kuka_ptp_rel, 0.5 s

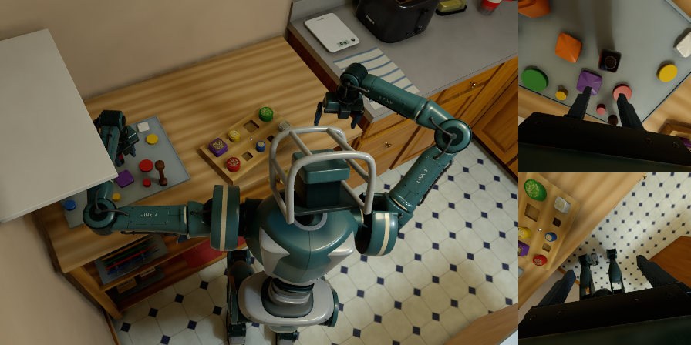R joints 149 29 -122 100 -41 87 -125, 386 -123 291, 1 0 -100, 0 -100 0, 110. L joints 92 97 -85 96 91 -97 46, 334 560 96, 1 -1 -100, 73 -69 1, 47. Torso joints 329. Base. Camera -431 215 1299, 52 -8 -85, 0 -100 10

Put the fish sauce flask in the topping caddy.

L: PTP_REL {A1 -0.78, A2 -2.66, A3 -0.09, A4 -6.17, A5 -0.56, A6 0.85, A7 -2.48}
